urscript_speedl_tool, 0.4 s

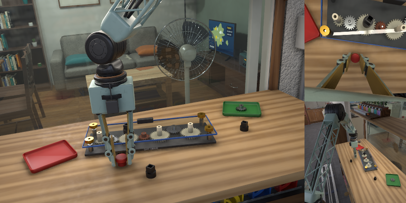R -129 464 749, 0 100 0, 100 0 7, 34. Base. Camera 495, -3 36 93, 100 7 0

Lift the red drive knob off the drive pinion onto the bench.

speedl(in_tool([0.000, 0.000, 0.006, -0.01, 0.00, 0.00]), a=5)
rq_move(174)
set_base([0.000, 0.000, 0.000])
